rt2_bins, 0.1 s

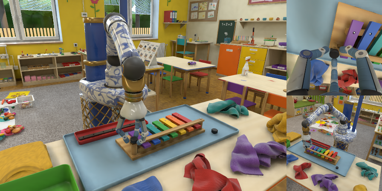R 567 -283 83, 0 0 -100, 44 90 0, 34, tips 0 -25 147, 21 12 146, -22 13 146. Base. Camera 1041 -669 466, -70 63 -34, 67 74 1

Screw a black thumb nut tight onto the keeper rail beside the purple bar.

0 128 128 128 128 128 172 195 128 128 128 128 128 128 128 128 128 128 128 128
